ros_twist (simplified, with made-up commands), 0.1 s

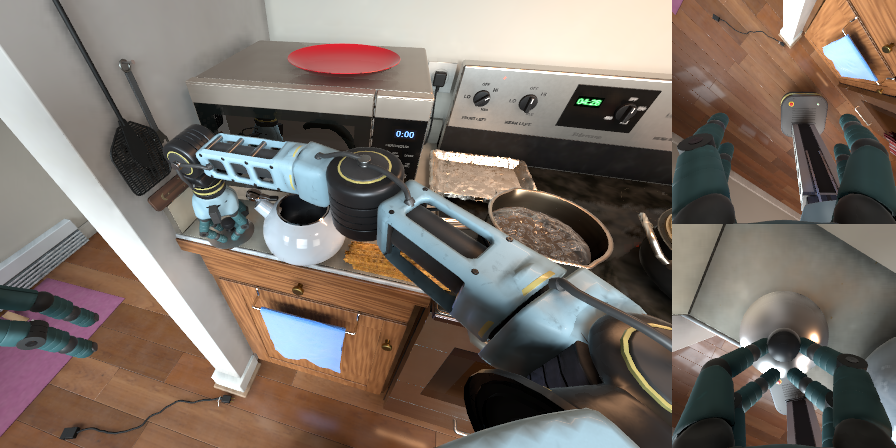R 630 -47 27, 13 -3 -99, -23 -97 0, 21, tips 18 -19 130, 19 19 131, -19 11 129, -19 -12 128. L 367 191 198, 0 0 -100, 0 -100 0, 112, tips 19 66 131, 19 -66 131, -19 -66 131, -19 66 131. Camera 126 -40 479, 62 -36 -70, -50 -87 0

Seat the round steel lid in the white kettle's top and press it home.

right_twist: {linear: {x: -0.016, y: 0.033, z: 0.094}, angular: {x: -0.01, y: 0.02, z: 0.26}}
right_gripper: {position: 0.003}
right_thumb: {thumb_x: 0.000, thumb_y: 0.000, thumb_z: 0.000}
right_index: {index_x: 0.000, index_y: 0.000, index_z: 0.000}
right_middle: {middle_x: 0.000, middle_y: 0.000, middle_z: 0.000}
right_ring: {ring_x: 0.000, ring_y: 0.000, ring_z: 0.000}
left_twist: {linear: {x: 0.000, y: 0.000, z: 0.000}, angular: {x: 0.00, y: 0.00, z: 0.00}}
left_gripper: {position: 0.112}
left_thumb: {thumb_x: 0.000, thumb_y: 0.000, thumb_z: 0.000}
left_index: {index_x: 0.000, index_y: 0.000, index_z: 0.000}
left_middle: {middle_x: 0.000, middle_y: 0.000, middle_z: 0.000}
left_ring: {ring_x: 0.000, ring_y: 0.000, ring_z: 0.000}
